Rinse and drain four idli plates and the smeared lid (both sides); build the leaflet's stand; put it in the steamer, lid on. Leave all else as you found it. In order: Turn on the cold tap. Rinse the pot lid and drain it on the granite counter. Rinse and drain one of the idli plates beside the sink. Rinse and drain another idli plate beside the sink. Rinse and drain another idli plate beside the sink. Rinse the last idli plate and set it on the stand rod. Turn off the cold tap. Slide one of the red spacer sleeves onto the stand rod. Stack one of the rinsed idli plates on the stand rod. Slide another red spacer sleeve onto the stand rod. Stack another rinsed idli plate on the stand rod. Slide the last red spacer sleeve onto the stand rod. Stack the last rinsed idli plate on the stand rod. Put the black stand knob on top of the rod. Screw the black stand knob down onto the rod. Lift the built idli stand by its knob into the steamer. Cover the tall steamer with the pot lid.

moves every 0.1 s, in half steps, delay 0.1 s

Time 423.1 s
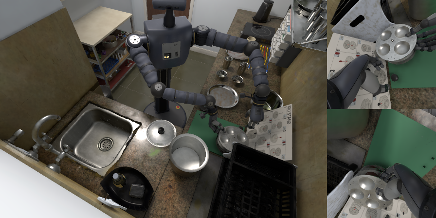C554 R595725372572530437473595513020t515530624i521564626m504566625r487565621l472563609e493677414 L636718387503599516499484599051t515487625i524420625m506420626r490460566l478461559e641650481

R458504529501500488500 L495532512484472501500
R456502531501498486500m500498500 L493534511476478502500
R456502531499498488500m500496500 L497552510480486501500
R460502529499500490500 L498564506486492501500
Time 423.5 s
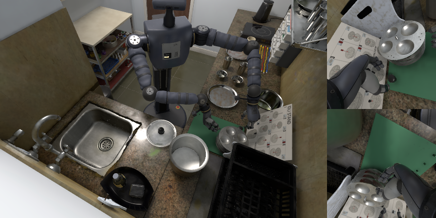C554 R586725378575523438481597513019t515530624i521564626m504566625r487564622l472566609e479682410 L635726389500600503483497599051t515487625i524420625m506420626r490460566l478461559e643653487

R475502518499500492500m500497500 L498548502
hold
L500500498
hold
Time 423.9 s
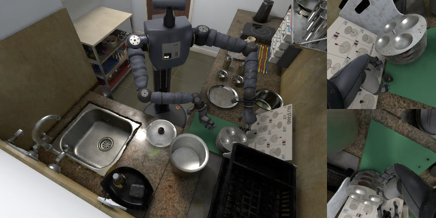C554 R582725380576520438484598513018t515530624i521564626m504563625r487564622l472566609e475684410 L634732389500600500482500598051t515487625i524420625m506420626r490460566l478461559e643656487

hold
hold
hold
L500500498
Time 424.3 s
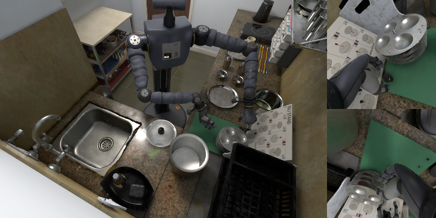C554 R583725381576520438484598513018t515530624i521564626m504563625r487564622l472566609e475684410 L635732389500600500482500598051t515487625i524420625m506420626r490460566l478461559e643656487

R500500500
hold
hold
L498518502
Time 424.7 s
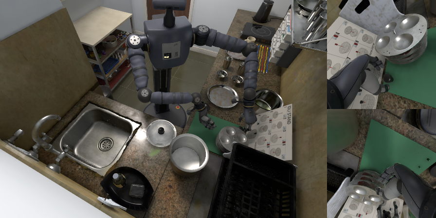C554 R583725380576520438484598513018t515530624i521564626m504563625r487564622l472566609e475684410 L635732389500600500482500598051t515487625i524420625m506420626r490460566l478461559e643656487

L496538504e495510490
L496542502
L500532500
L500530502
